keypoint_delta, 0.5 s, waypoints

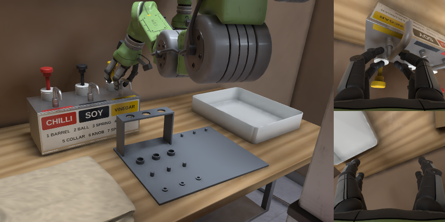R 74 244 1233, 0 100 0, -98 0 -22, 126, tips 18 -74 147, 18 74 147, -18 74 147, -18 -74 147. L -147 308 960, -36 89 27, -56 3 -83, 23, tips 19 19 147, 18 -19 147, -18 -19 147, -18 19 147. Base. Camera 501, 3 39 92, 100 -6 0

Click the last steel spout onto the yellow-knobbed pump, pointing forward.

R500500500 L513429483484501477515499522t500516500i500484500m500484500r500516500 B500500500
